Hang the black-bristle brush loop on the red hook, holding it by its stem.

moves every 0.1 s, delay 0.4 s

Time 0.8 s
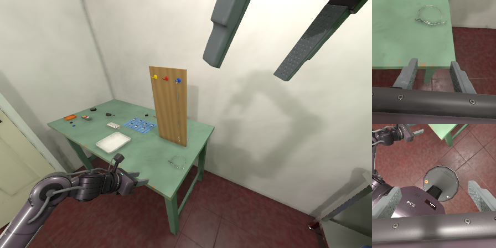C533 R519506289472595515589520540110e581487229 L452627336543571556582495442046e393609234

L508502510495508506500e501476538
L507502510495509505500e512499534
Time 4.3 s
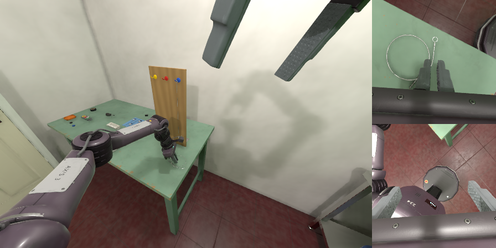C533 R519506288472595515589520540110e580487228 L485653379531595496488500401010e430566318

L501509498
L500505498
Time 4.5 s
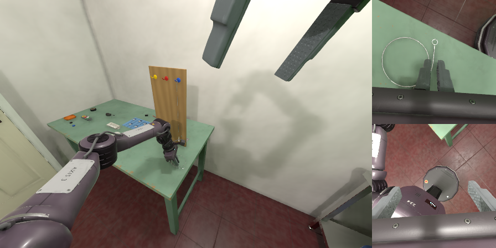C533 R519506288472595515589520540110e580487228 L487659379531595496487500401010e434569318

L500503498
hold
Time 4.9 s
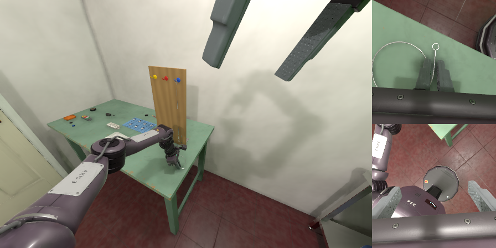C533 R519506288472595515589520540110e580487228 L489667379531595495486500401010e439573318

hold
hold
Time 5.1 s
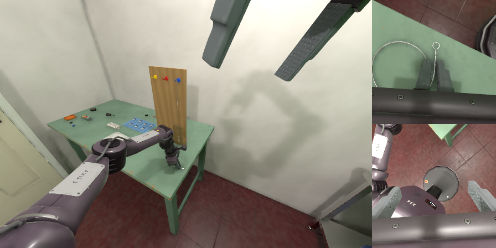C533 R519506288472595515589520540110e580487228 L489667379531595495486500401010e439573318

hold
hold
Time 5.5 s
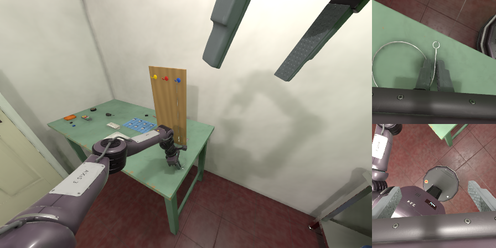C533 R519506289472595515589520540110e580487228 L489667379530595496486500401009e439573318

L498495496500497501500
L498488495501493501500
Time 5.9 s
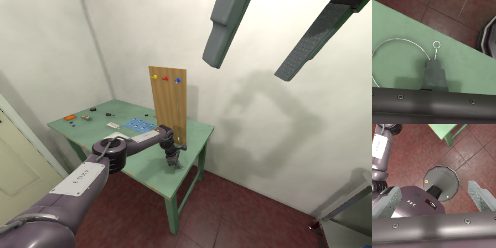C533 R519506289472595515589520540110e580487228 L489667379530595496486501401000e439573318

L496464498506483502500
L496464498505483502500
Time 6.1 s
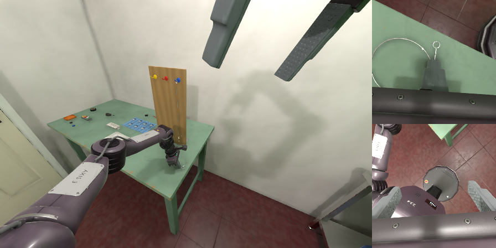C533 R519506288472595515589520540110e580487228 L489667379530595497488500401000e438573318

L496465498505483501500
L496465499506482500500
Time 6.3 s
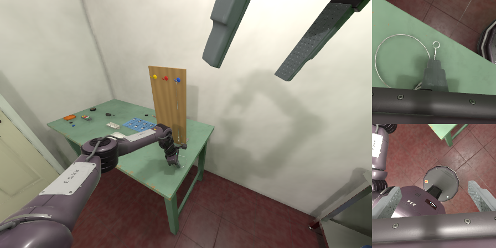C533 R519506288472595515589520540110e580487227 L488662378529596501496502400000e431571317

L496465499506482499500
L496465500506483499500
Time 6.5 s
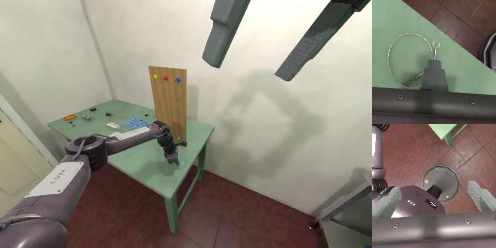C533 R519506288472595515589520540110e580487228 L487655378526596509509507401000e424569316

L495465500506484499500
L495465500507483498500
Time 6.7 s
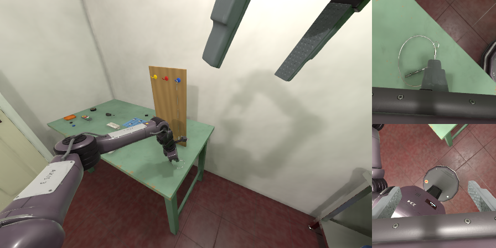C533 R519506288472595515589520540110e580487228 L486647378524596516522511403000e419566315

R501500498 L496465501507483497500
L496465502507484496500
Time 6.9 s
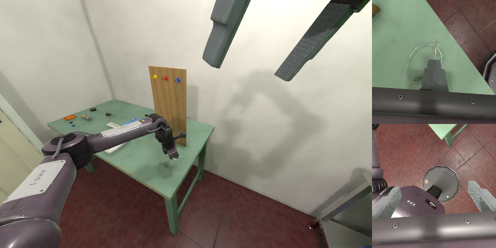C533 R519506289472595515589520540110e580487228 L485641378522595522532514407000e415564313

L496464503507484496500
L495466503507484496500e499487499
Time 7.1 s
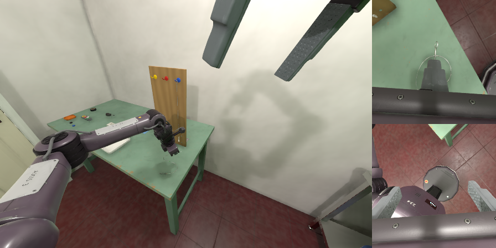C533 R519506288472595515589520540110e580487228 L484632379519593531547519414000e413562312

L496465504508485495500e498482499
L496466504508485494500e498479498
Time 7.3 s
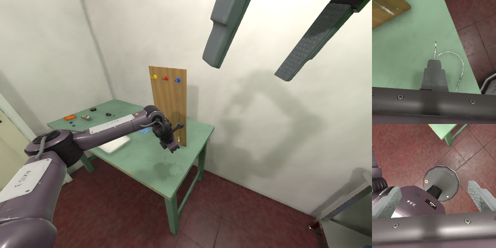C533 R519506288472595515589520540110e580487228 L483624379517591539558523422000e410560311

L496466504508485493500e499479498
L495467505509485493500e500481498
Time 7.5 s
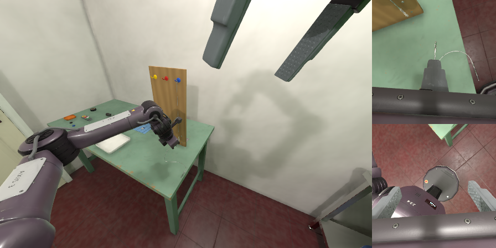C533 R519506288472595515589520540110e580487228 L482617380514588545568524431000e409558310

L495467507509486493500e501482498
L495467507509486493500e502482498
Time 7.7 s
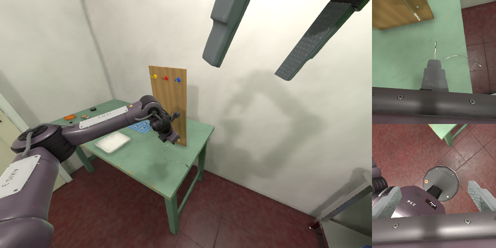C533 R519506288472595515589520540110e580487228 L481609381512585552577526441000e408554310

L496467508509487492500e501483497
L496468509509487491500e501488498
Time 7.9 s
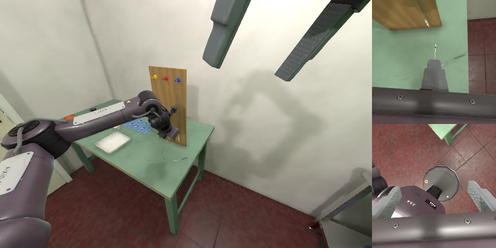C533 R519506288472595515589520540110e580487228 L480602382510581558584524452000e407550309

L495469510510487491500e501493499
L496469510510488491500
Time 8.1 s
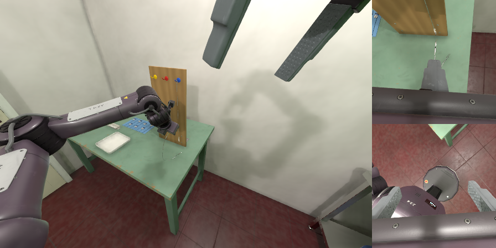C533 R519506288472595515589520540110e580487228 L479596384508577563589523461000e407546308

L496471511510489490500
L496471513511489489500
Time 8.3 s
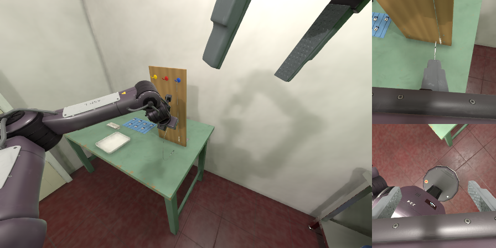C533 R519506289472595515589520540110e580487228 L477588386505571570595519474000e407542307

L495471514511489489500
L496472514511490489500
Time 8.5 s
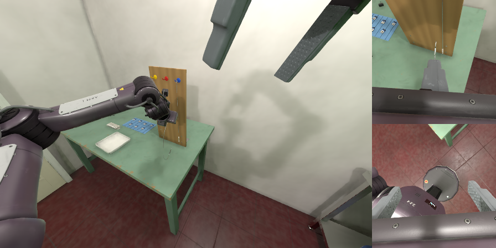C533 R519507289472595515589520540110e580487228 L476581389503565576598514485000e407540307

L496473515511491489500
L496474516511492488500
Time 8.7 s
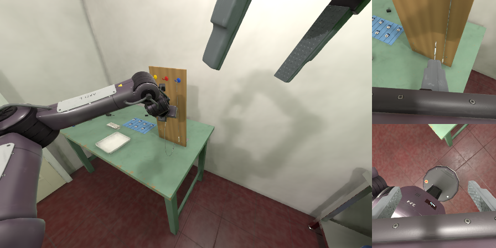C533 R519507289472595515589520540110e580487228 L476576391501561579599509492000e407539307

L497475517511492488500
L496476518512492488500
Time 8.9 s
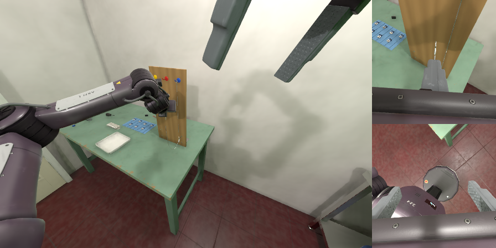C533 R519507289472595515589520540110e580487228 L474569395498553585600498503000e407539307

L497478520512494488500
L497479521512494487500
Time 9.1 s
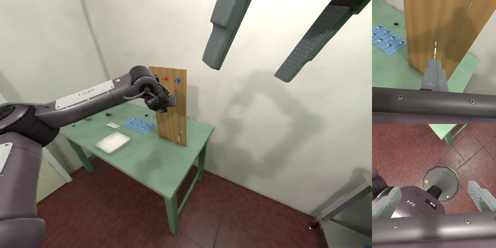C533 R519507289472595515589520540110e580487228 L473563398496546589599489510000e408539307

L497480522512495487500
L497482522512496487500
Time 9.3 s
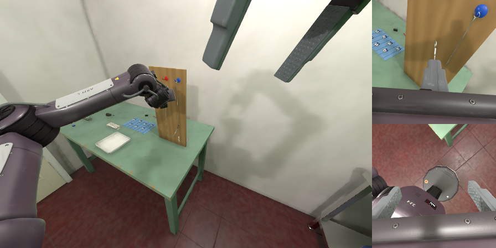C533 R519507289472595515589520540110e580487228 L472559401495541591597481513000e408539307

L497485518510497490500
L499490512507498493500
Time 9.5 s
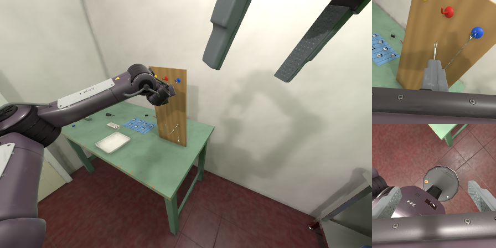C533 R519507289472595515589520540110e580487228 L471553407493531595593469517000e408540307

L501494505504499496500
L501497500
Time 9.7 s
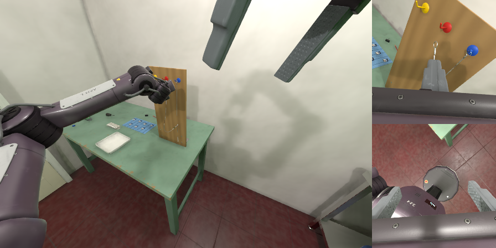C533 R519507289472595515589520540110e580487228 L471549412492523597589458518000e408541308

hold
hold
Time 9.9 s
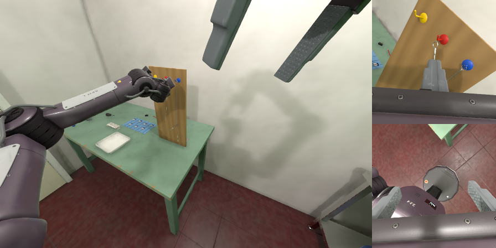C533 R519507288472595515589520540110e580487228 L470546416491518598585451517000e408541308

hold
hold
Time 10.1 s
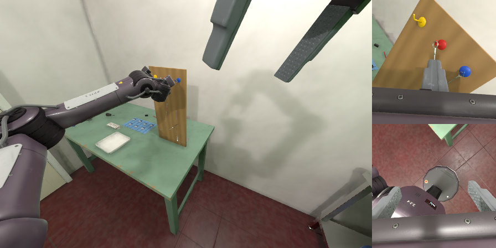C533 R519507288472595515589520540110e580487228 L470544419490514599582446516000e409541308

hold
hold
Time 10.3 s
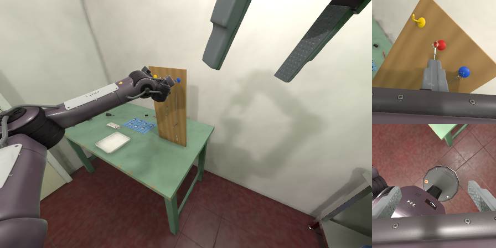C533 R519507288472595515589520540110e580487228 L470544419490514599582446516000e408541308

hold
hold
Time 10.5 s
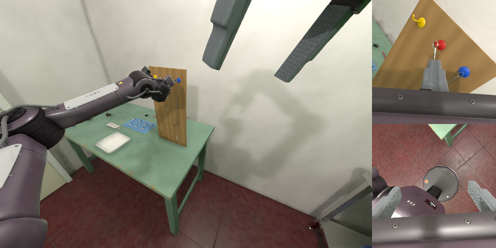C533 R519507288472595515589520540110e580487228 L470544419490514599582446515000e408541308

hold
hold
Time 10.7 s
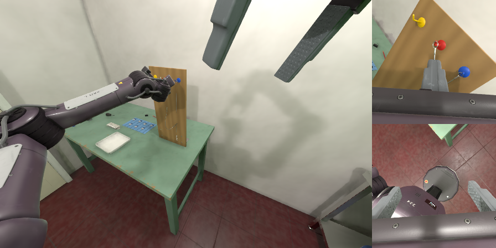C533 R519507288472595515589520540110e580487228 L470544419491514599583446515000e408541308

hold
hold
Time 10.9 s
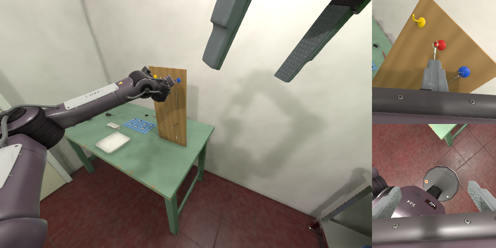C533 R519507288472595515589520540110e580487228 L470544419491514599583446515000e408541308

hold
hold
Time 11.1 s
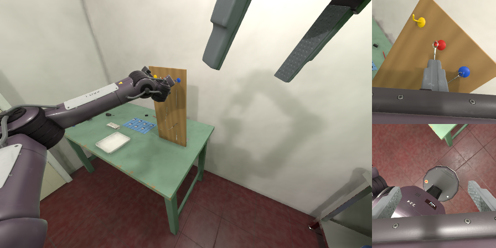C533 R519507288472595515589520540110e580487228 L470544419491514599583446515000e408541308

hold
hold
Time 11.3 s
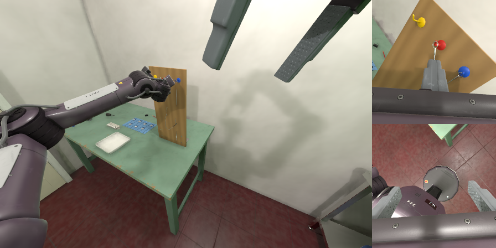C533 R519507288472595515589520540110e580487228 L470544419491514599583446515000e408541308

hold
hold
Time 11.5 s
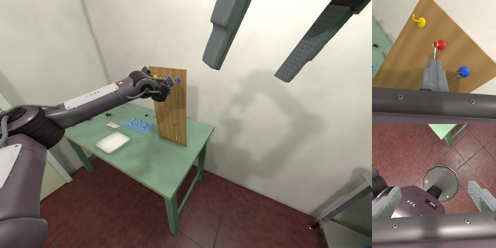C533 R519507288472595515589520540110e580487228 L470544419491514599583446515000e408541308

hold
hold
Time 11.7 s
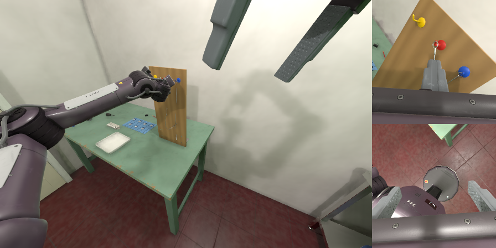C533 R519507288472595515589520540110e580487228 L470544419491514599583446515000e408541308

hold
hold
